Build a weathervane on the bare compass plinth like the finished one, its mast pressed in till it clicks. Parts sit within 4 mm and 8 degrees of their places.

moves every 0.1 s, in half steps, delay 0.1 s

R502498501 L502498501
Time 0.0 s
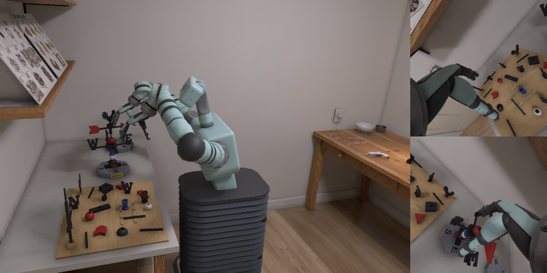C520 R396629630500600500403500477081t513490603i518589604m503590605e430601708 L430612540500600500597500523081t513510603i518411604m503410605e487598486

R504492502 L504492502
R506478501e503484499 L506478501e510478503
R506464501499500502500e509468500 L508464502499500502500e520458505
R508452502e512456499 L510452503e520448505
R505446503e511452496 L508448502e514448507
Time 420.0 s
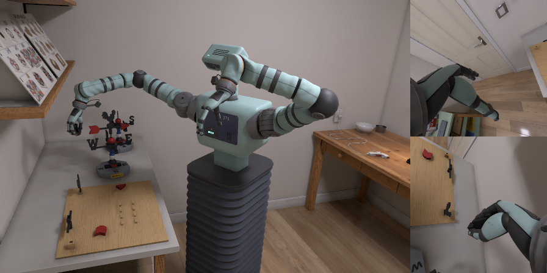C520 R347629604504598522445520419011t513526604i518550606m504550605e415573660 L501577477500600500562500578081t513510603i518411604m503410605e586556481

R493468571501534498500
R493470572501536498500
R493472572500536500500
R493472572500536500500
R493474572502536501500
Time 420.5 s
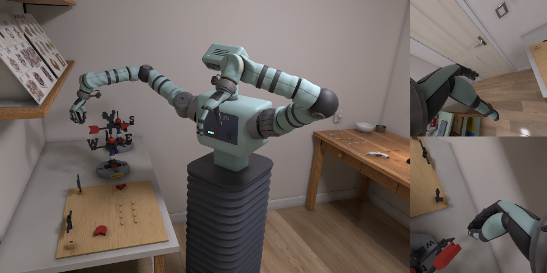C520 R345622622511597520423521439011t513526604i518550606m504550605e421568664 L501577477500600500562500578081t513510603i518411604m503410605e586556481

R493476572502536501500
R492478574502536501500
R492478574501536503500
R492480574501536503500e513496509
R491482576503536504500
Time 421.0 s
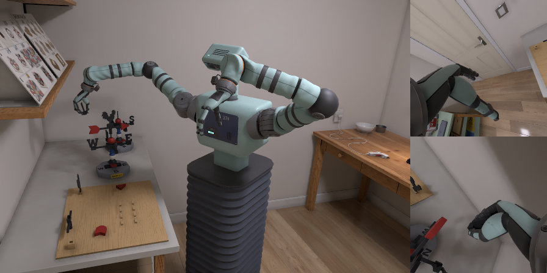C520 R342616644517597514406521472011t513526604i518550606m504550605e427564668 L501577477500600500562500578081t513510603i518411604m503410605e586556481

R490484578503536504500t501513496
R490484578502534505500t502515495i499490496
R492488579504534506500t501513496i499491497
R491492580504536504500
R491496580504536504500t502514496i499490497
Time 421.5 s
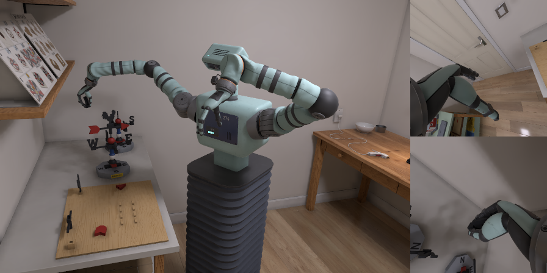C520 R339614664518598510402517502011t513526604i518550606m504550605e428563668 L501577477500600500562500578081t513510603i518411604m503410605e586557481

R492502581506536505500t502516495i500489496
R492510583506536505500t502517494i500488495m500495498
R492518583506534505500
R494530582508534506500
R496542579508534506500
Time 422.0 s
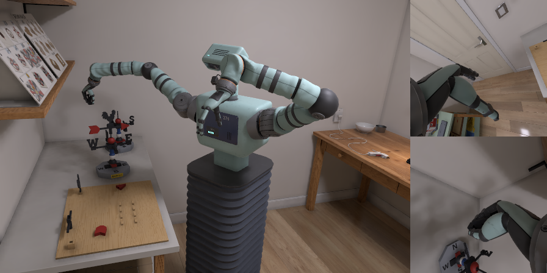C520 R336617689517598508409512539011t514526604i519549606m504550605e423567666 L501577477500600500562500578081t513510603i518411604m503410605e586557481

R500558572509534505500
R502570564511534505500
R505580552511534505500
R509584540510530503500
R510576525508524502500
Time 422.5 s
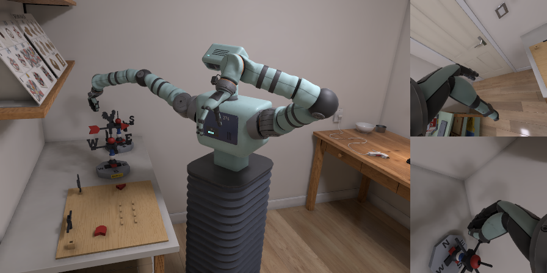C520 R336633705515598511424505565011t514526604i519549606m504550605e417576664 L501577477500600500562500578081t513510603i518411604m503410605e586557481

R509562513506518501500
R509548509504512500500t502514495i498490496m500496498
R508534506504510502500t501512496i498491497
R507518504
Rm500497499
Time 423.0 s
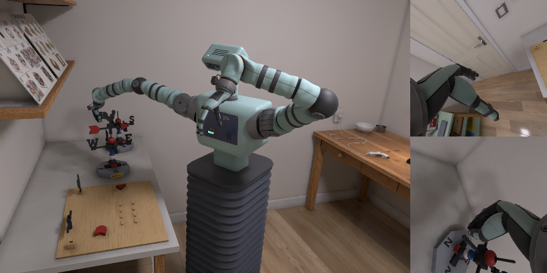C520 R337650710516598513436500577011t514526604i518550606m504550605e413585662 L501577477500600500562500578081t513510603i518411604m503410605e586557481

Ri500491497
R503496499
R503498499
R503510499502498501500
R504524500
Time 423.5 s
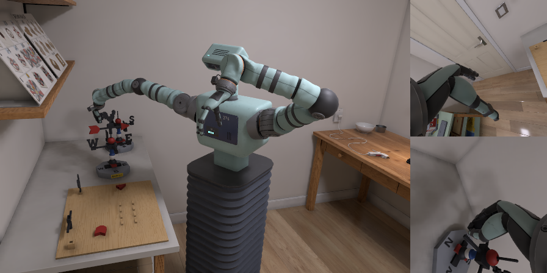C520 R338651710516598514436500577011t514526604i518550606m504551605e412586662 L501577477500600500562500578081t513510603i518411604m503410605e586557481

R505532498502496501500
R505534498502496501500
R504534500502496501500
R506532501504496502500
R510518503
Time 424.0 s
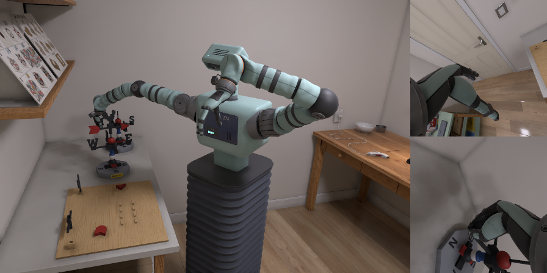C520 R338661710515598516433498574011t514526604i518550606m504551605e412590662 L501577477500600500562500578081t513510603i518411604m503410605e586557481

R511506505
R509498505
R507496504
R505494503
hold
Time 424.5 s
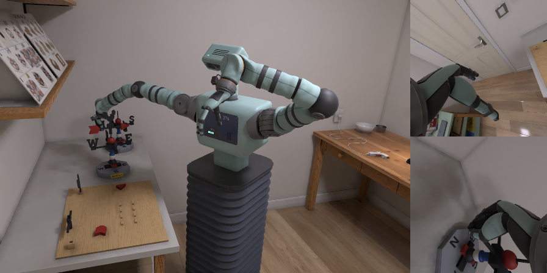C520 R340664711514598517433497574011t514526604i518550606m504551605e412589662 L501577477500600500562500578081t513510603i518411604m503410605e586557481

R504496502
R505498503
hold
R504496500
R504496500
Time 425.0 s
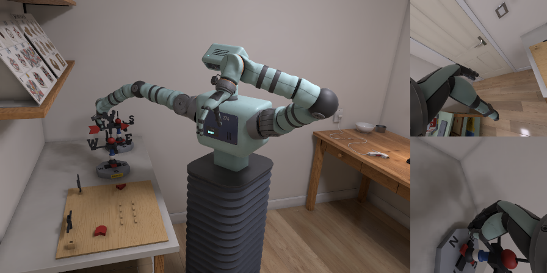C520 R340664711514598517433497574011t514526604i518550606m504551605e412589662 L501577477500600500562500578081t513510603i518411604m503410605e586557481

R504494500
hold
R504496502
hold
hold
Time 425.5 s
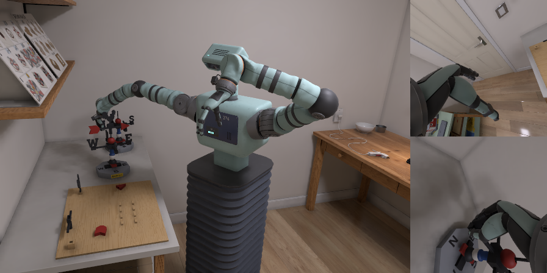C520 R340663712514598517433497574011t514526604i518550606m504551605e412589662 L501577477500600500562500578081t513510603i518411604m503410605e586557481

hold
R507496504
R512496508499502502500
R512496511499504502500
R512496511500504500500
R513496509500504500500
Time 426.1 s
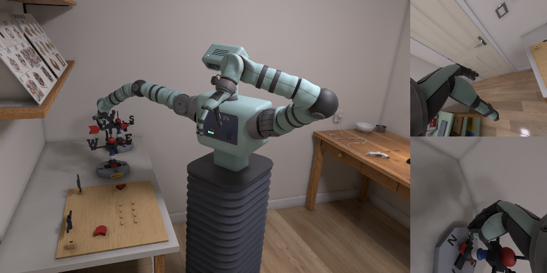C520 R342663713514598516434497575011t514526604i518550606m504551605e413588663 L501577477500600500562500578081t513510603i518411604m503410605e586557481

R512496508
hold
Rt501513496m500496498
Rt501514495i499489496m500495498
Rt501516495i499488496
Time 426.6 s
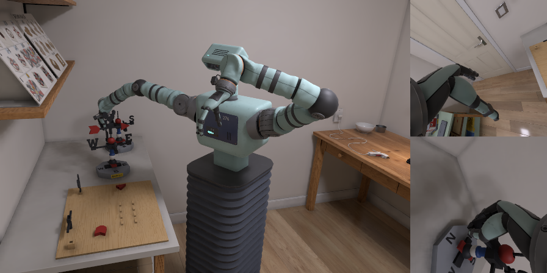C520 R343663714514598516435497576011t514526604i518550606m504550605e413587663 L500578477500600500562500578081t513510603i518411604m503410605e586557481

Rt500513496i499491497m500496498
Rt500504499i500497499m500499499
Rt500499500i500501500m500501500
Rt500498500i500501500m500502500
Rt500498500i500502500m500502500
